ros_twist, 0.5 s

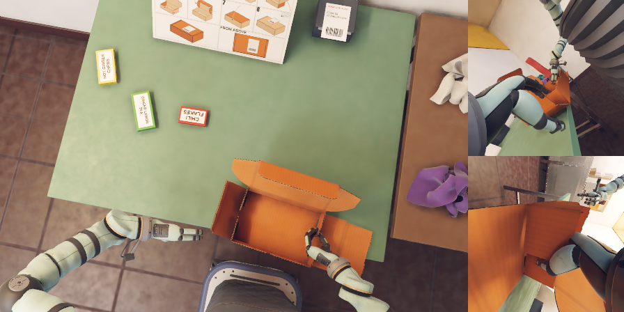R 379 -122 822, 80 1 -60, -2 100 -1, 0, tips 17 36 102, 18 46 104, 3 45 103. L 303 236 874, 6 -53 -85, -14 84 -53, 60, tips 13 -3 105, 18 -76 105, 4 -75 105. Base. Camera 313 107 2160, 18 4 -98, 19 -98 0

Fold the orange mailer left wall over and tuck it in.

right_twist: {linear: {x: 0.001, y: 0.000, z: 0.000}, angular: {x: 0.00, y: 0.00, z: 0.00}}
right_gripper: {position: 0.000}
right_thumb: {thumb_x: 0.000, thumb_y: 0.000, thumb_z: 0.000}
right_index: {index_x: 0.000, index_y: 0.000, index_z: 0.000}
right_middle: {middle_x: 0.000, middle_y: 0.000, middle_z: 0.000}
left_twist: {linear: {x: 0.201, y: -0.026, z: -0.012}, angular: {x: -0.27, y: -0.03, z: -0.40}}
left_gripper: {position: 0.060}
left_thumb: {thumb_x: 0.000, thumb_y: 0.000, thumb_z: 0.000}
left_index: {index_x: 0.000, index_y: 0.000, index_z: 0.000}
left_middle: {middle_x: 0.000, middle_y: 0.000, middle_z: 0.000}
cmd_vel: {linear: {x: 0.000, y: 0.000}, angular: {z: 0.000}}
